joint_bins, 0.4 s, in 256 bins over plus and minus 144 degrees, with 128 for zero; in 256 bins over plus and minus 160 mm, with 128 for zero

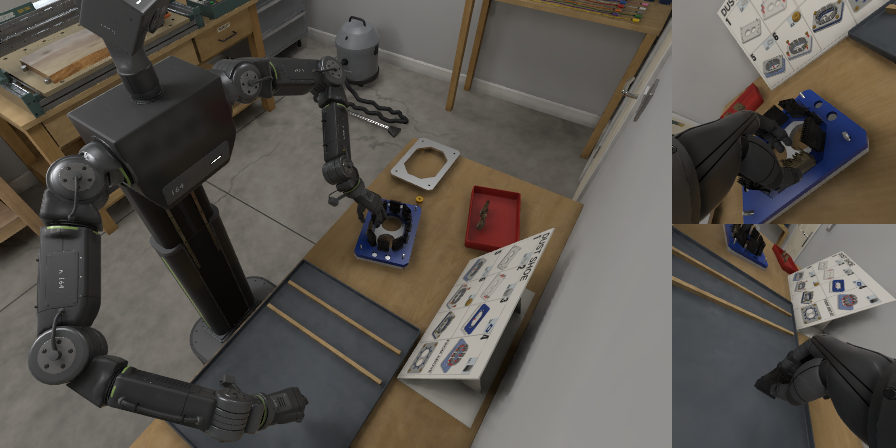R joints 52 48 -71 75 98 -47 -52, 552 -233 946, 0 -1 -100, 46 89 -1, 5, tips 12 29 105, 20 46 106, 5 48 105, -8 36 47, -18 35 43. L joints 14 70 -56 121 10 -61 87, 397 316 923, 0 0 -100, -95 -31 0, 30, tips 13 -18 105, 20 -61 106, 5 -61 105, -8 -34 55, -18 -33 50. Torso joints 883. Base. Camera 813 -343 1873, -41 48 -78, 80 59 -5

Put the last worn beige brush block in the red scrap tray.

128 128 128 128 128 128 128 0 128 128 128 128 128 128 128 128 128 128 128 128 128 128 128 127 127 128 126 127 129 128 48 128 121 128 128 135 128 128 133 128 128 128 128 128 128 128 128 128 128 128
